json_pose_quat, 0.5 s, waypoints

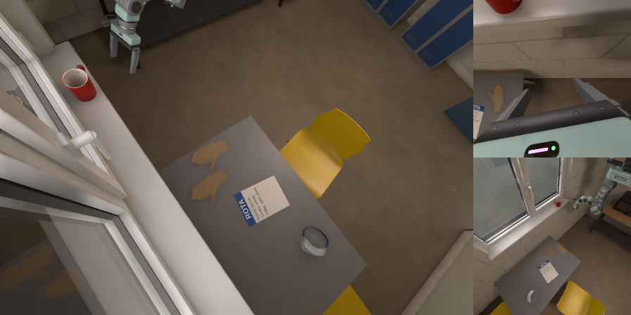R 363 361 1239, 39 14 -91, 23 -97 -5, 104. Base. Camera 543 1110 2171, -33 -14 -93, -78 59 19
{"arm": {"position": [0.363, 0.361, 1.239], "rotation": [0.048, -0.971, -0.106, -0.207], "gripper": 0.104}, "base": [0.000, 0.000, 0.000]}

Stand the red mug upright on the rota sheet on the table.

{"arm": {"position": [0.474, 0.415, 1.397], "rotation": [0.084, -0.896, -0.198, -0.388]}}
